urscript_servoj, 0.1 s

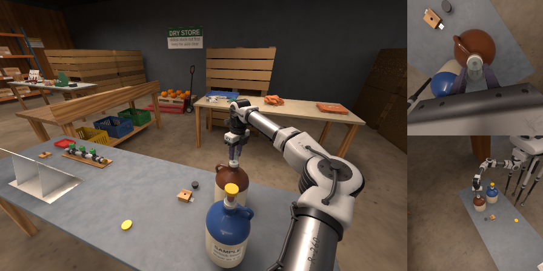R joints 26 107 -90 70 -75 96 -15, 843 106 316, 1 0 -100, 86 -51 1, 37. Torso joints 647. Base. Camera 255 33 727, 82 32 -47, 36 -93 0
servoj([0.4572, 1.8637, -1.5642, 1.2250, -1.3038, 1.6739, -0.2587])
rq_move(170)
set_torso([0.647])
set_base([0.000, 0.000, 0.0000])

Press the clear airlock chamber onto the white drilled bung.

servoj([0.4613, 1.8657, -1.5611, 1.2282, -1.3046, 1.6723, -0.2588])
rq_move(255)
set_base([0.000, 0.000, -0.0001])
